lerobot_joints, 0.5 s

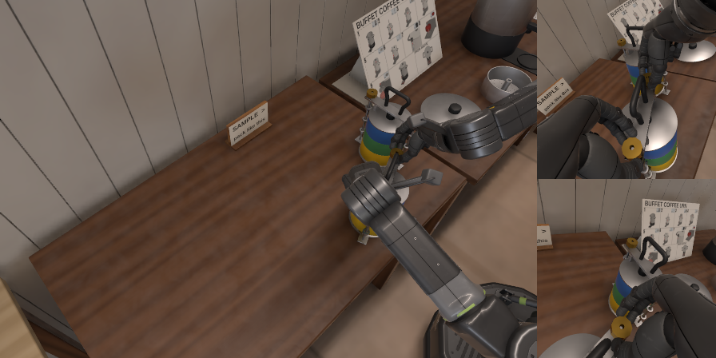R joints 104 -12 -95 55 61 -98 131, 607 88 192, 29 16 -94, 50 -86 0, 25, tips 14 25 124, 24 65 126, 6 65 126, -10 41 56, -22 41 51. L joints 90 43 -71 62 113 -77 -24, 589 231 194, -25 -24 -94, -67 74 -1, 25, tips 16 -25 124, 25 -65 126, 7 -64 125, -10 -42 56, -22 -42 51. Torso joints 247. Base. Camera 507 728 883, 35 -47 -81, -81 -58 -1
{"right_j1.pos": 103.8, "right_j2.pos": -12.4, "right_j3.pos": -95.3, "right_j4.pos": 54.9, "right_j5.pos": 60.8, "right_j6.pos": -97.7, "right_j7.pos": 130.5, "right_grip.pos": 26, "right_thumb_x.pos": 13.7, "right_thumb_y.pos": 24.9, "right_thumb_z.pos": 124.2, "right_index_x.pos": 24.2, "right_index_y.pos": 64.8, "right_index_z.pos": 125.8, "right_middle_x.pos": 6.0, "right_middle_y.pos": 64.8, "right_middle_z.pos": 125.6, "right_ring_x.pos": -9.7, "right_ring_y.pos": 41.3, "right_ring_z.pos": 56.1, "right_little_x.pos": -21.9, "right_little_y.pos": 41.5, "right_little_z.pos": 50.6, "left_j1.pos": 90.1, "left_j2.pos": 42.8, "left_j3.pos": -70.7, "left_j4.pos": 62.0, "left_j5.pos": 113.1, "left_j6.pos": -77.3, "left_j7.pos": -23.5, "left_grip.pos": 26, "left_thumb_x.pos": 15.7, "left_thumb_y.pos": -24.8, "left_thumb_z.pos": 123.9, "left_index_x.pos": 24.8, "left_index_y.pos": -65.2, "left_index_z.pos": 126.1, "left_middle_x.pos": 6.6, "left_middle_y.pos": -64.0, "left_middle_z.pos": 124.9, "left_ring_x.pos": -10.3, "left_ring_y.pos": -42.1, "left_ring_z.pos": 56.0, "left_little_x.pos": -22.0, "left_little_y.pos": -42.2, "left_little_z.pos": 51.1, "t1.pos": 247.5, "forward.pos": 0.0, "left.pos": 0.0, "turn_left.pos": 0.0}

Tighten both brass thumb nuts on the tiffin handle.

{"right_j1.pos": 102.5, "right_j2.pos": 3.9, "right_j3.pos": -92.6, "right_j4.pos": 74.5, "right_j5.pos": 58.6, "right_j6.pos": -77.0, "right_j7.pos": 105.8, "right_grip.pos": 43, "right_thumb_x.pos": 14.8, "right_thumb_y.pos": 17.7, "right_thumb_z.pos": 124.2, "right_index_x.pos": 24.1, "right_index_y.pos": 73.6, "right_index_z.pos": 125.8, "right_middle_x.pos": 6.0, "right_middle_y.pos": 73.7, "right_middle_z.pos": 125.6, "right_ring_x.pos": -9.7, "right_ring_y.pos": 40.3, "right_ring_z.pos": 62.1, "right_little_x.pos": -20.9, "right_little_y.pos": 39.5, "right_little_z.pos": 55.6, "left_j1.pos": 93.1, "left_j2.pos": 54.3, "left_j3.pos": -79.0, "left_j4.pos": 88.2, "left_j5.pos": 90.5, "left_j6.pos": -58.5, "left_j7.pos": 28.4, "left_grip.pos": 40, "left_thumb_x.pos": 14.7, "left_thumb_y.pos": -20.0, "left_thumb_z.pos": 123.9, "left_index_x.pos": 23.8, "left_index_y.pos": -74.4, "left_index_z.pos": 124.7, "left_middle_x.pos": 6.6, "left_middle_y.pos": -73.3, "left_middle_z.pos": 124.9, "left_ring_x.pos": -10.3, "left_ring_y.pos": -40.0, "left_ring_z.pos": 64.6, "left_little_x.pos": -20.8, "left_little_y.pos": -39.7, "left_little_z.pos": 56.4, "t1.pos": 247.1, "forward.pos": -0.1, "left.pos": -0.1, "turn_left.pos": 0.0}
